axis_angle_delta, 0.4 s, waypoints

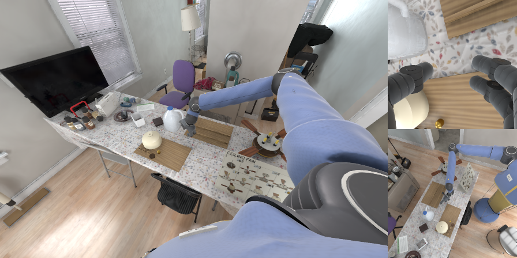R 818 -265 944, 49 -3 -87, -81 -39 -44, 49, tips 0 -37 176, 15 35 178, -15 35 178. Base. Head -23 46. Camera 132 -39 1699, 64 -27 -72, -39 -92 0

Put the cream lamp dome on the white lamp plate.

position: 7.3 13.4 -0.7; rotation: 0.58 0.80 0.17 6.3; thumb: 0.0 0.0 0.0; index: 0.0 0.1 0.0; middle: 0.0 0.0 0.0
base: 0.0 0.0 0.0
head: 0.1 0.0
